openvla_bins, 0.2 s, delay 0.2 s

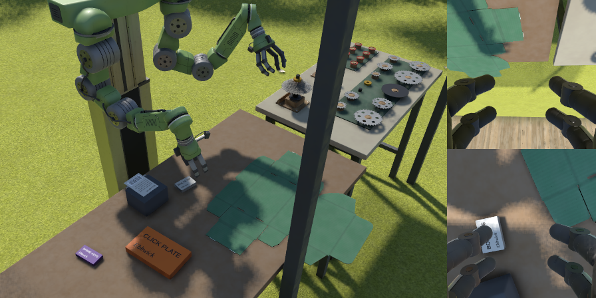R -105 64 1600, 18 64 75, 51 59 -62, 56, tips 18 -36 146, 18 36 146, -18 36 147, -18 -36 147. L 217 -337 1797, 45 89 9, 71 -42 56, 53, tips 18 34 147, 18 -34 146, -18 -34 146, -18 34 146. Base. Camera 2002, 1 -78 -63

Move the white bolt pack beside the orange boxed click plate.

119 127 156 113 110 129 136 128 126 128 128 130 128 128 129 128 128 126 128 128 128 128 128 128 128 107 128 128 128 128 128 128 128 128 128 128 128 128 128 128 128
